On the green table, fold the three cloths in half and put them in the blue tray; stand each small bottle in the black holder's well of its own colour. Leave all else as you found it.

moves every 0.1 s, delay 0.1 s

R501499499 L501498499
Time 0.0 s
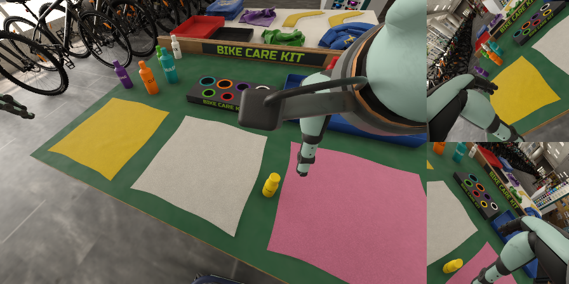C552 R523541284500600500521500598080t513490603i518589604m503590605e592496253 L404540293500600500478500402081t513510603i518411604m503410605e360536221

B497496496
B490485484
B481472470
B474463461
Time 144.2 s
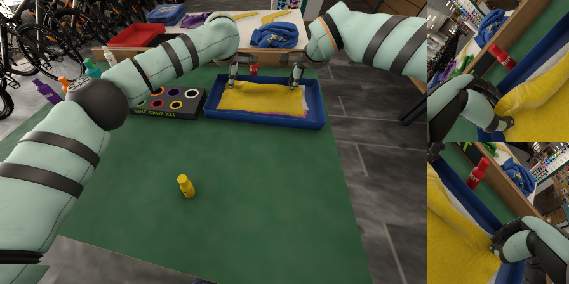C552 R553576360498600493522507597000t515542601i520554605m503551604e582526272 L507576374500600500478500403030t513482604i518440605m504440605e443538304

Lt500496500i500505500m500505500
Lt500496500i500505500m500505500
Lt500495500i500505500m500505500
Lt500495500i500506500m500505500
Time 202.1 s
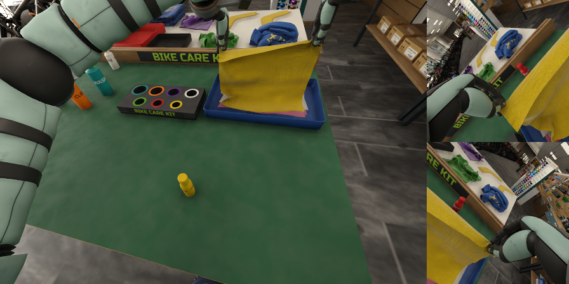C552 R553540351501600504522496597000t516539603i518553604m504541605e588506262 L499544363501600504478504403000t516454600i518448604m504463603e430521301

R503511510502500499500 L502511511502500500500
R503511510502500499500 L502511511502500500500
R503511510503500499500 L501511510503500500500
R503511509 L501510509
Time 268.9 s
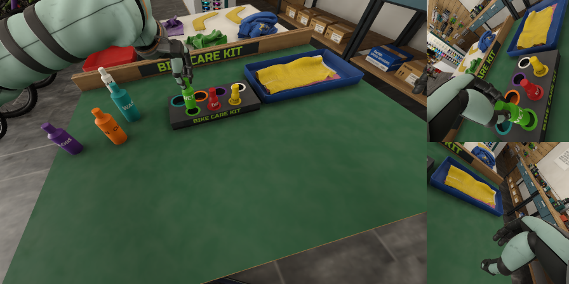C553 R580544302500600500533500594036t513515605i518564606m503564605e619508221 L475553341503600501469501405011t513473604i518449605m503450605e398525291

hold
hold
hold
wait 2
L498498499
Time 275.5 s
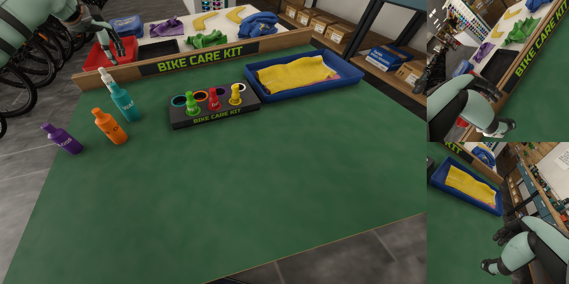C553 R580544302500600500533500594036t513515605i518564606m503564605e619508221 L419548375502600500501500400041t512487605i518434606m503434605e391526286

L459504516500493501500
L461505515500493501500
L468506512501495501500
L476507508501497501500
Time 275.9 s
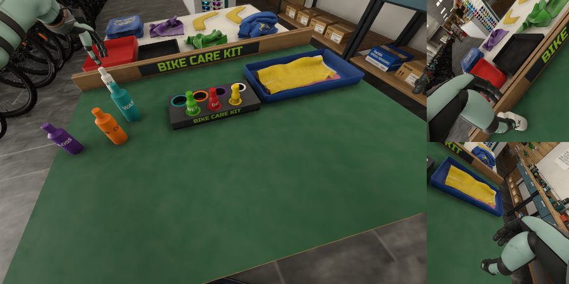C553 R580544302500600500533500594036t513515605i518564606m503564605e619508221 L401551382501600500511499401041t512487605i518434606m503434605e394528288

L484505504501498501500
L491503501
L497501500500499501500
hold
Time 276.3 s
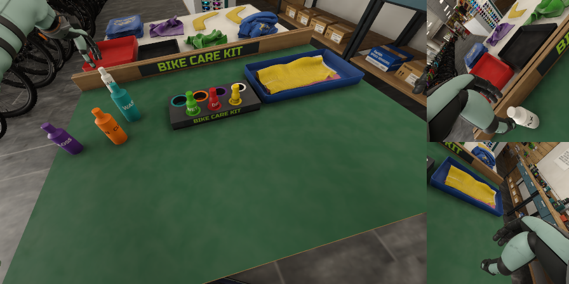C553 R580544302500600500533500594036t513515605i518564606m503564605e619508221 L395554385501600500514500401041t512487605i518434606m503434605e396529290

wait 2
L500498498
hold
L501499498
L501500498
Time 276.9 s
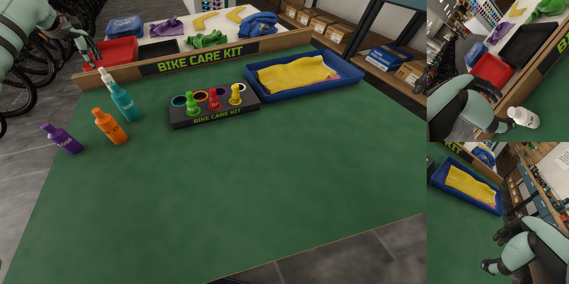C553 R580544302500600500533500594036t513515605i518564606m503564605e619508221 L395554385500600500514500401041t512487605i518434606m503434605e396529290

L500502498t500499500i500501500m500501500
L501505498
L501508498t500497500i500502500
L501510498t501492499i500505499m500502499e500503500
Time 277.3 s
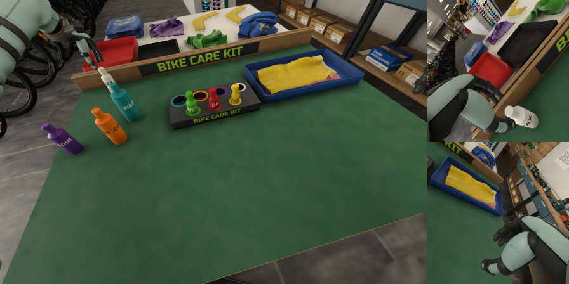C553 R580544302500600500533500594036t513515605i518564606m503564605e619508221 L395556385500600500514500401040t513487605i518434606m503434605e396530290

L501510498t500499500i500502500m500501500
L501508498501500500500t500495499i500504499m500503500
L500506498t499500500i500501500m500502500
L500503499t500498500i500502500m500501500
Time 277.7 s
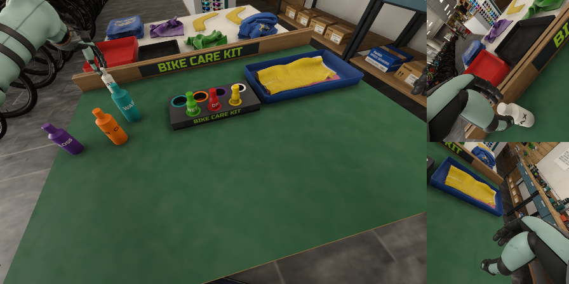C553 R580544302500600500533500594036t513515605i518564606m503564605e619508221 L395561385500600500514501401032t513482604i518439605m503437605e394531289

L501501499t500501500i500499500m500501500
L501499498
Lm500501500
Lt500501500
Lt500498500i500502500m500502500
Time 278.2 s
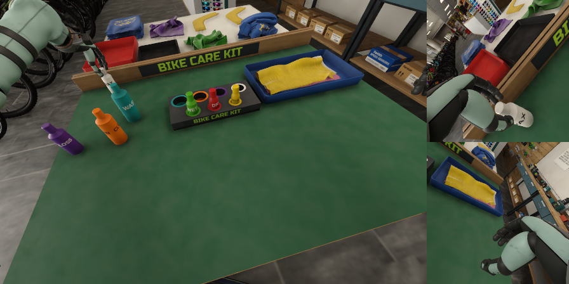C553 R580544302500600500533500594036t513515605i518564606m503564605e619508221 L395562385500600501514501401032t513482604i518438605m503438605e393532289

Lt500496500i500504500m500505500
Lt500496500i500504500
Lt500496500i500504500m500505500
Lt500496500i500504500m500505500
Li500504500m500505500
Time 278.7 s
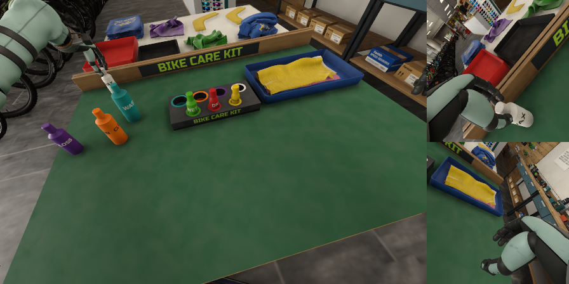C553 R580544302500600500533500594036t513515605i518564606m503564605e619508221 L395562385500600501514501401023t513478604i518442605m503443605e393532289

Lt500497500i500504500m500505500
Lt500496500i500504500m500505500
Lt500496500i500504500m500505500
Lt500501500i500504500m500500499
